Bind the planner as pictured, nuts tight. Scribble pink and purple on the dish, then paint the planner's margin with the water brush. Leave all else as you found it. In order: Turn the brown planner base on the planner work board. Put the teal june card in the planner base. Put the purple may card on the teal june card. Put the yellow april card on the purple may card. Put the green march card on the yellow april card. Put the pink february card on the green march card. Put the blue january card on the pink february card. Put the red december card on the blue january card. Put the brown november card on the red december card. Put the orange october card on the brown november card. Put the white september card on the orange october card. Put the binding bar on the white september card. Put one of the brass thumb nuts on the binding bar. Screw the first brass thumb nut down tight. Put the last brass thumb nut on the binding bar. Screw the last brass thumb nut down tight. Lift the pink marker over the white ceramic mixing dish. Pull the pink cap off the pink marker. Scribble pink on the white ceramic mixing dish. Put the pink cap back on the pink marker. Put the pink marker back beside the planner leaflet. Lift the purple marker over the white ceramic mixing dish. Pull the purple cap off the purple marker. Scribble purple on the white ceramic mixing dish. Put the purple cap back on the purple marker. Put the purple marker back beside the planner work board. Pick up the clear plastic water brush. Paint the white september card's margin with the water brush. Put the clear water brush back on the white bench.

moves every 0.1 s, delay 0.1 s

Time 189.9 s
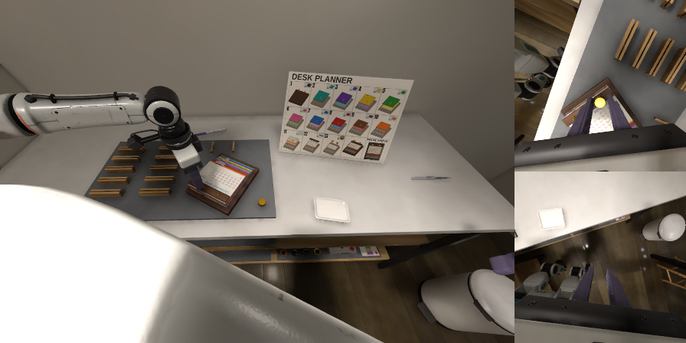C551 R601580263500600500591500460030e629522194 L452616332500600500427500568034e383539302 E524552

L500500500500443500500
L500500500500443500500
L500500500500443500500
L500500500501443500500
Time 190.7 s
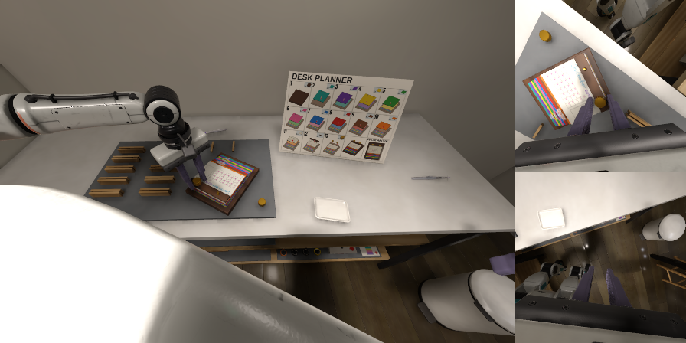C551 R601580263500600500591500460030e629522194 L452616331499600500446500416034e383539302 E524552

L500500499500447499466
L500500500500467499500
L500500500500489500500
hold
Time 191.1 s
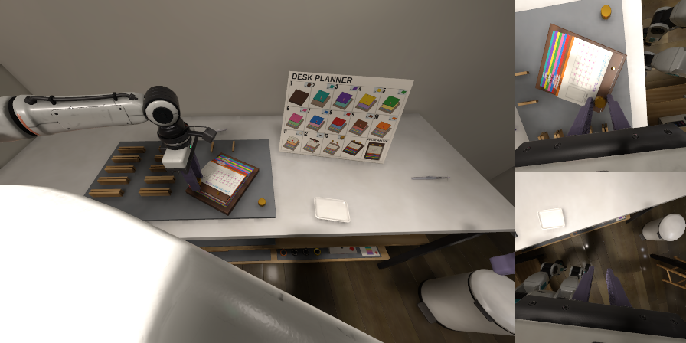C551 R601580263500600500591500460030e629522194 L452616331500600500505500400034e383540302 E524552

hold
L500500500500500500500
L500500500500504500500
L500500500500524500500
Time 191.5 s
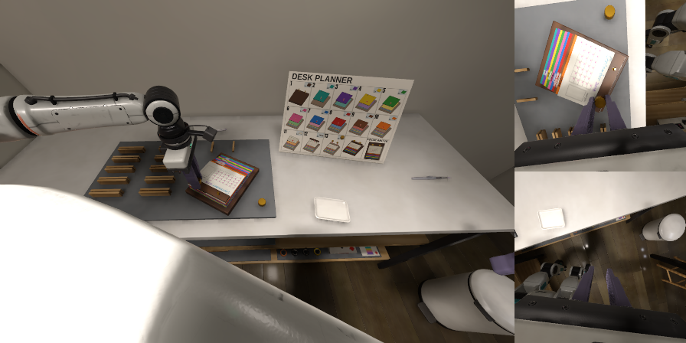C551 R601580263500600500591500460030e629522194 L452616331500600500504500400025e383540302 E524552

L500500500500546500500
L500500500500556500500e501497501
L500500500500557500500
L500500500500557500500
